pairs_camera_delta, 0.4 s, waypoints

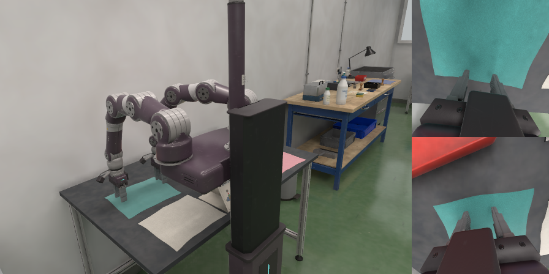R -236 222 1515, 4 94 35, 68 23 -70, 50. L -405 285 1365, 5 94 34, 68 22 -70, 50. Base. Camera 761, -4 -94 -34

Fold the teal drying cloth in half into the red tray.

R: position x=+4 y=+29 z=+6 rotation rx=-0.1 ry=-0.4 rz=-0.4 | L: position x=+0 y=+28 z=+9 rotation rx=+0.0 ry=-0.3 rz=+0.2 | base forward=+0 left=+0 turn_left=+0.0
